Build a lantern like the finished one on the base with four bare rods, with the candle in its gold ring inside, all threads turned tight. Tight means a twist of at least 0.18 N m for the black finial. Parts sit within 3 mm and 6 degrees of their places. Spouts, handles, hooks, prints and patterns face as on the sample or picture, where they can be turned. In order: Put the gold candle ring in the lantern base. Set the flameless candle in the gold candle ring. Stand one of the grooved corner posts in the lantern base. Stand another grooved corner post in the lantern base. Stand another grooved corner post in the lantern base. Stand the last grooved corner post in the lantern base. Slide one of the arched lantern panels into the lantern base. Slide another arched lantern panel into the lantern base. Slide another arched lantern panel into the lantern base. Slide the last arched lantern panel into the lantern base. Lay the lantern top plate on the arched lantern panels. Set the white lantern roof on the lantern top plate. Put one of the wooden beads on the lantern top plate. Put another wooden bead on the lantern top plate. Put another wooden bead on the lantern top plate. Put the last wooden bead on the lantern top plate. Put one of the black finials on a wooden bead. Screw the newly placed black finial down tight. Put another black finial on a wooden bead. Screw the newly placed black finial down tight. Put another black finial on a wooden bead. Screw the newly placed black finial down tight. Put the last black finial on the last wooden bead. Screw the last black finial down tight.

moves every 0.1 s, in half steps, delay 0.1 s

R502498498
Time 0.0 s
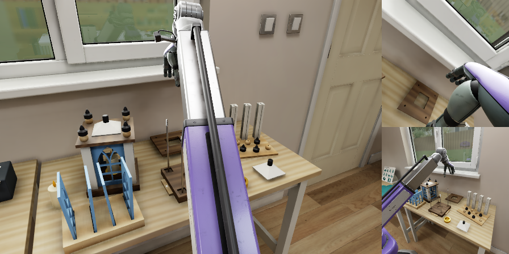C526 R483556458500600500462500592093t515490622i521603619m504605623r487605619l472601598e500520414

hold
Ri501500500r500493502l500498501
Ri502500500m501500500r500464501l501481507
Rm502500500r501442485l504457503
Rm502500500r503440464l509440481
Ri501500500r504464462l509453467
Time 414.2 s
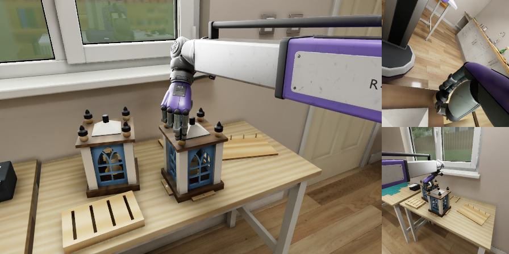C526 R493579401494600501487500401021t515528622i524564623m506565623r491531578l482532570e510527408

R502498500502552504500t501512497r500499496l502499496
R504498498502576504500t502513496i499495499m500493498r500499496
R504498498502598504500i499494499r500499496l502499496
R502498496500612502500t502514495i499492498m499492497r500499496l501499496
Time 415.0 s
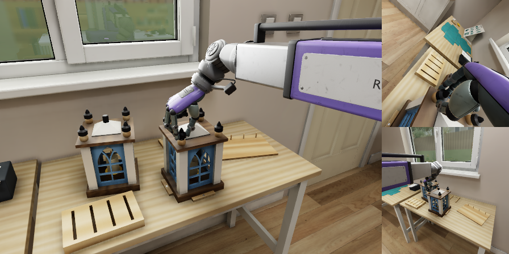C526 R493580401500600506401501486017t514531622i524563623m505563623r492529570l484530560e533527384

R502498500496622502500m501492497r500499496l500501499
R502498500494622504500
R502498500494620506500t503517494r500500496l500501499
R502498500496618506500
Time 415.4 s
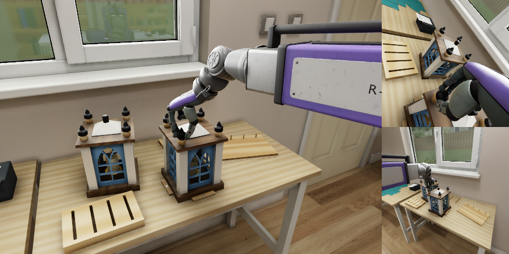C526 R493580401501600501417501555017t514531622i524563623m506563623r492528567l483530559e533527370

R502498498496618506500
R502498498498620508500
R502498498500622508500r500500497l500500499
R502498500502622506500
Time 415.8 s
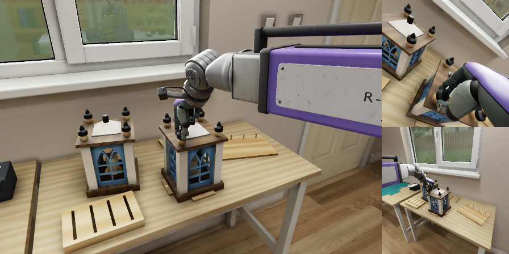C526 R493580401494600499493501600017t514531622i524564623m506563623r492528565l483531557e519527356

R502498500502624504500
R500498500502622502500
R500498500502622500500
R500498500500622498500
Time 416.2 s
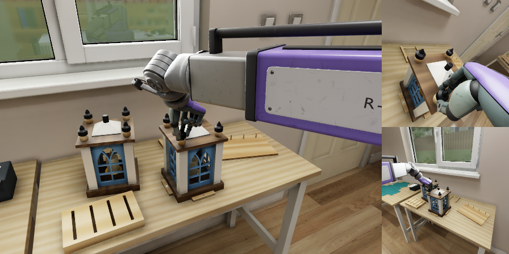C526 R493580401492600505562501579017t514531622i524563623m506563623r492528564l483531556e505527357

R500498500498622496500
R500498500496622496500
R500498502494602496500
R500498502496560498500
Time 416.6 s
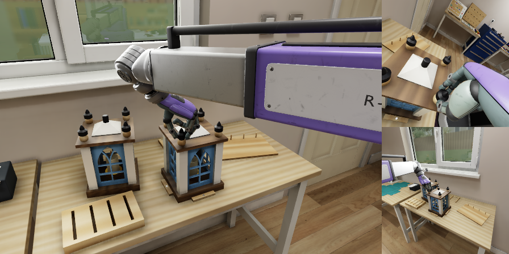C526 R493580401499600508600501509017t514531622i524563623m506563623r492528564l483531556e487527372

Rt505517494i498491498l501500501
hold
R502498500
Rt504514495i499492498m499493497
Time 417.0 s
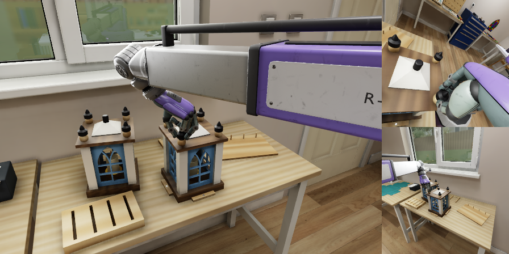C526 R493580401500600507600500492017t514531622i524564623m506563623r492528564l483531556e484528379

Rt501505498i500497499m500497499
R502498500500498500500t499500500i500501500m500501500r499500500l499500500
R502498500500494500500t500499500r499500500l499500500
R502498500500488500500i499501500m500501500r501500500l501500500
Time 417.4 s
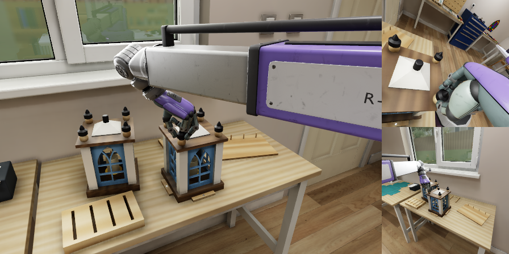C526 R493580401500600507600500494021t514529622i524565623m506565623r492528564l482531556e484528379

R502498500500472500500t500499500i500501500m500501500r501500500l501500500
R504498498502452500500t500498500i500503500m500502500
R504498498504424500500t501495500i500505500m501505500r499500503l500500503
R506498498504400502500t501496500i500504500r499501506l500500505
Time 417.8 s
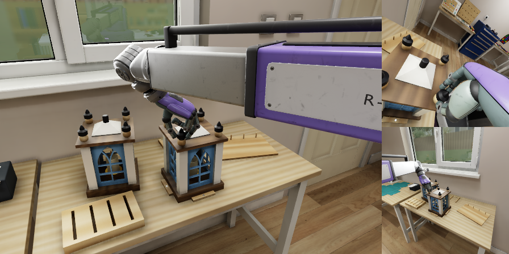C526 R493580401498600507597500525026t514527622i524568623m506568623r493528565l483531557e487528371

R504498498502386502500t501498500i500502500m500503500l500501510
R504498500500382500500r499502509l500500506
R504498500500380498500l500500506
R504498500500380498500r500502504l500500505
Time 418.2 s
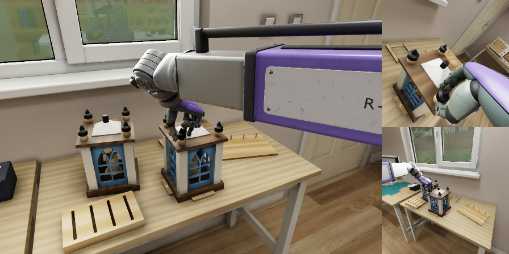C526 R493580401494600503551500586031t515525622i524570623m506571623r491530575l483531565e504527357

R504498500500382498500r500501503l500502505
R502498500500380496500
R502496500502380494500l500501502
R502496500504382494500
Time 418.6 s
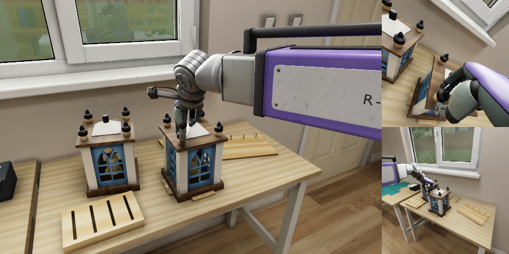C526 R493580401497600498482501598031t515525622i524570623m506571623r491531578l482532569e519527356

R502496500506382494500l500500501
R502498502506380496500
R502498500508380498500
R502498500508380500500
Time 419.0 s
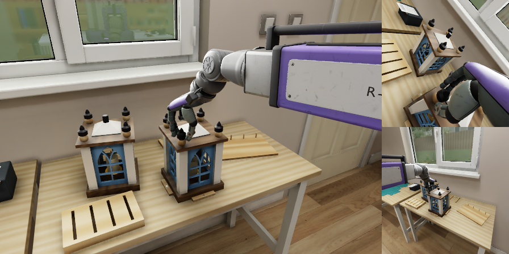C526 R493580401503600502417501555031t515525622i524570623m506571623r491531579l482532570e531527365

R502496500506380500500
R502496500504380502500
R502498500502380502500
R504498500500378502500
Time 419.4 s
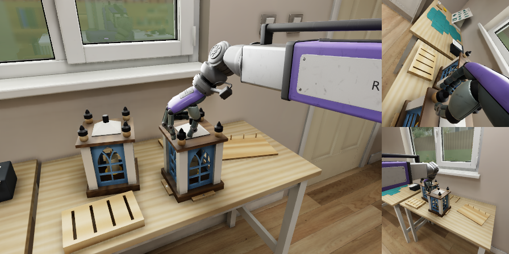C526 R493580401498600509405501468031t515525622i524570623m506571623r491531579l482532570e532527387

R504498502498378500500
R504498502496380498500
R502498502496382496500
R500496502494386494500
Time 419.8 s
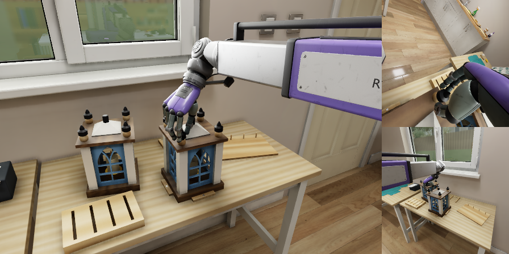C526 R493580401493600505458501409031t515525622i524570623m506571623r491531579l482532570e518527404

R500494502496422496500
R500496500496464498500
R504496498
hold
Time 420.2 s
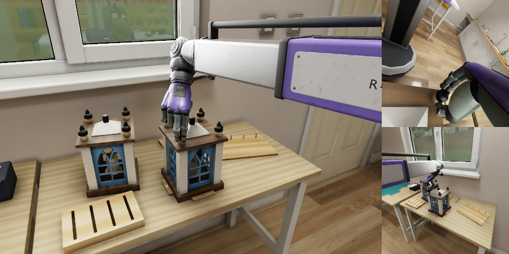C526 R493580401493600500493500400031t515525622i524570623m506571623r491531579l482532570e509527408

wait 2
Rt500502500i500498500m500498500
R502498498500502500500t500505500i500495500m500494500
Rt500505500i500495500
R502498500500502500500t500505500i500495500m500494500
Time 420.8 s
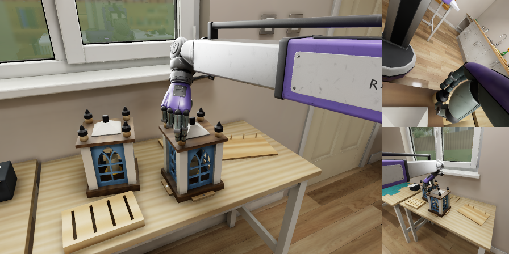C526 R493580401494600500492500400026t515527622i524568623m506568623r491531579l482532570e509527408

R502498500500504500500t500502500i500495500m500494500
R502498500502510500500i500499499m500498499
R504498498502522502500t501508497i499496499m500496498r500500498l500500499
R504498498500538502500t502515494i499493498m500493496r500499496l501499497
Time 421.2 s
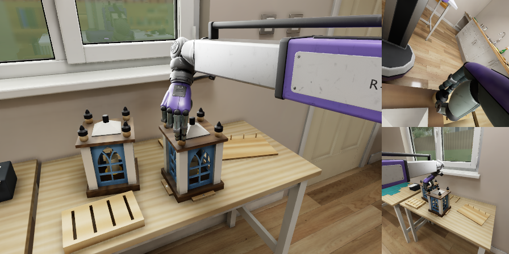C526 R493580401494600501487500401020t515529622i524565623m506564623r491531579l482532570e511527407

R504498498500564504500t502518493i498490497m499491496l502499496
R502498498502588504500r500499496l502499496
R502498496502606502500t503517494i498490498r500499496l501499496
R502498498502618502500m500492497r500499496l501499496
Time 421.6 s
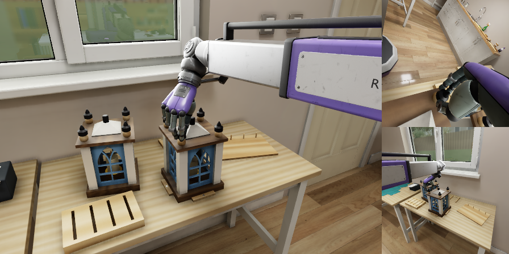C526 R493580401494600504451500413017t514531621i524564623m506563622r491530575l483531566e520527404

R502498498500622502500r500499496l501499496
R502498498500622500500r500499496l501500497
R502498498496622500500r500499496l500500498
R500498498496624500500r500499496l500501498
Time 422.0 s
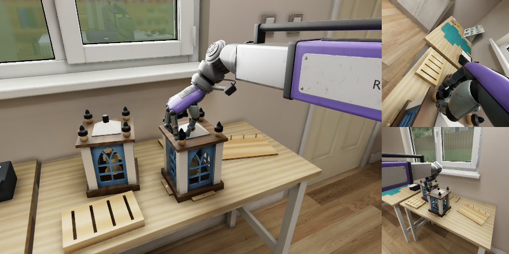C526 R493580401500600506401501485017t515531621i524564623m506562622r492529570l484530560e533527381

R502498500494624502500
R502498500494622504500r500500496l500501498
R502498500496618506500
R504498500496618506500
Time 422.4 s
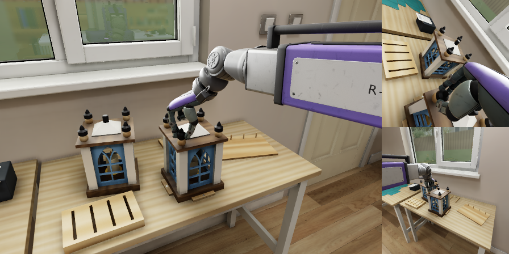C526 R493580401501600500423501564017t515531621i524564623m506562622r492528566l483531557e530527364

R504498498498618508500r500500497
R502498498500622508500
R502498498502624508500
R502498498502624506500
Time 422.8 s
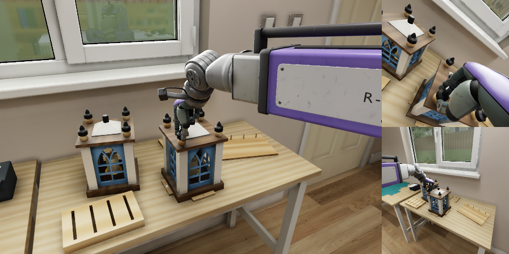C526 R493580401495600498483501598017t515531621i524564623m506563622r492528565l483531556e521527357

R502498498502622504500
R502498500502622500500
R500498500500624498500
R500498500498624498500
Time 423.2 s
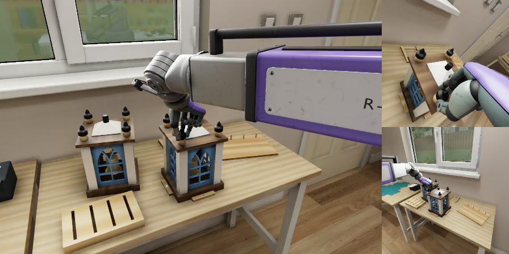C526 R493580401493600506569501572017t515531621i524564623m506562622r492528565l483531556e497528361

R500498500496622498500
R500498500494618496500
R500496500496582496500
hold
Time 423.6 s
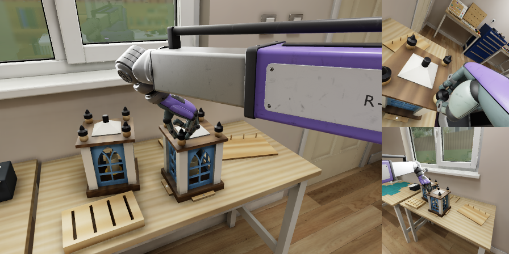C526 R493580401499600507600501501017t514531621i524564623m506562622r492528565l483531556e484528378

R502496500498508500500
hold
hold
Rt502509497i499494499m500496499
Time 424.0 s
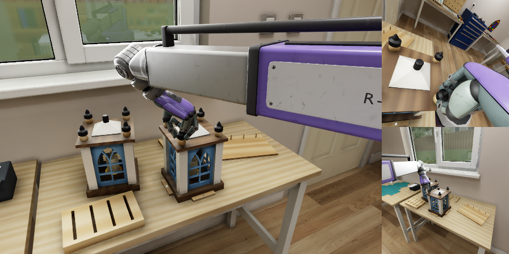C526 R493580401500600506600500492017t514531621i524564623m506562622r492528565l483531556e484528379

R502498500500498500500t500501500i500499500m500499500r500500499
R502498500500494500500t500499500i500501500m500501500r500500499
R502498500502488500500r499500500
R504498498502470500500t500500499i500501500m500501500r499500500
R504498498502450500500t500499500i500501500m500501500r500500499
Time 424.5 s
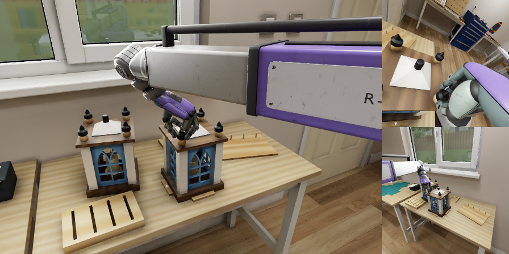C526 R493580401500600507600500498021t514529622i524565623m506564623r492528565l483531556e484528377

R504498498504420500500t500496500i500505500m500504500r500500499
R504498500504398502500t501495500i500505499m500506499r500501505l500500506
R504498498502384502500i500503499l500500505
R506498500500382500500t501499500m501502500r500501504l499501509
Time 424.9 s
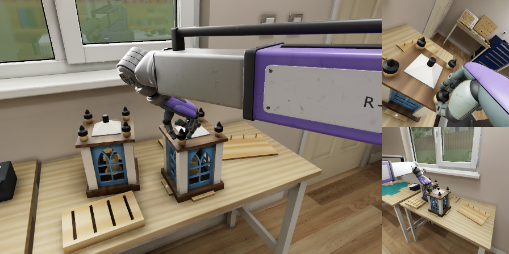C526 R493580401495600507585500553030t514525622i524570623m506569622r492529568l483531559e495528362

R504498500500382498500r500502505l500500504
R504498500500380498500r500502505l500500506
R502498500500380496500r499502504l500500505
R502496500500382496500r499501503l500501505
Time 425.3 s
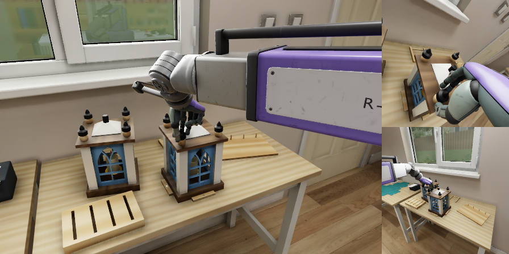C526 R493580401495600501520501598031t515525622i524570622m506570623r492531575l482531566e515527355

R502496500502382494500r500500502
R502496500504382494500
R502498500506382494500
R502498500506382496500l500501501
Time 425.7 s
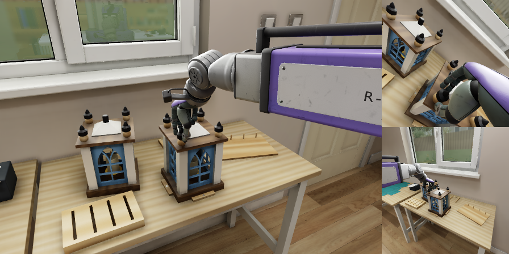C526 R493580401501600500443501582031t515525622i524570622m507570623r491531578l482532570e529527362

R502498500506382498500
R502496500506380500500
R502496500506380502500
R502496500504380502500
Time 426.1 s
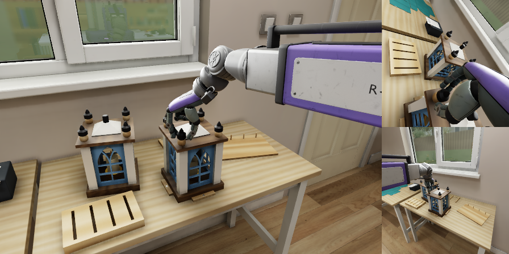C526 R493580401502600506401501516031t515525622i524570622m507570623r492531578l482532570e534527378

R502498500502380502500
R504498502500380502500
R504498502498380500500
R502498502496380498500
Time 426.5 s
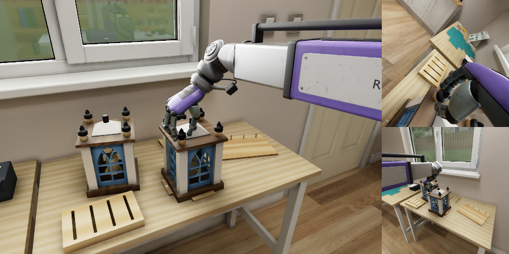C526 R493580401495600508420501439031t515525622i524570622m507570623r492531578l482532570e527527397

R500498500494380496500
R500496500494388494500
R502496502496426496500
R502496500
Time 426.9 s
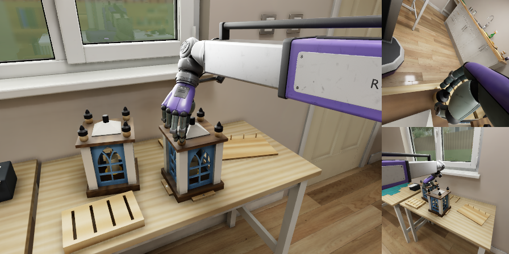C526 R493580401493600503478501403031t515525622i524570622m507570623r492531578l482532570e513527406

R504496498498492498500
R502496498
hold
Rt500503500m500497500
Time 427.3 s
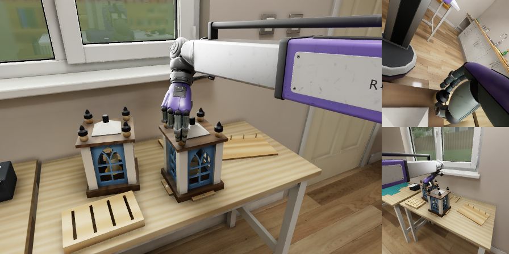C526 R493580401494600500493500400031t515525622i524570622m507570623r492531578l482532570e509527408

R502498500500502500500t500504500i500498500m500496500
Rt500504500m500496500
Rt500504500m500496500
R504498498500504500500i500498500m500496500
